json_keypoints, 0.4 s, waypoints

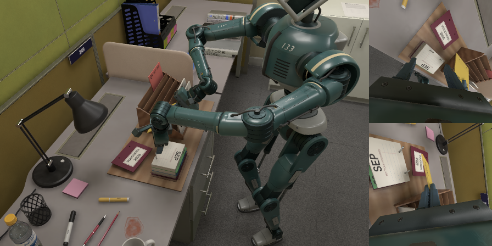R 521 -96 210, 78 -11 -61, 55 -34 76, 2. L 606 75 229, 8 -33 -94, -3 -94 33, 70. Base. Camera 703 883 1047, -18 -72 -67, -96 26 -2
{"right": {"points": [426.5, -82.7, 283.3, 514.5, -92.3, 201.4, 526.6, -99.8, 218.3]}, "left": {"points": [596.5, 115.7, 341.9, 604.5, 33.1, 244.2, 607.2, 117.9, 214.2]}, "base": [0.0, 0.0, 0.000]}

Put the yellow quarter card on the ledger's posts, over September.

{"right": {"points": [396.2, 12.7, 189.1, 507.6, -9.9, 149.5, 512.2, -12.7, 169.1]}, "left": {"points": [596.3, 116.1, 341.9, 604.3, 33.5, 244.3, 607.0, 118.2, 214.2]}, "base": [-0.1, 0.2, 0.000]}
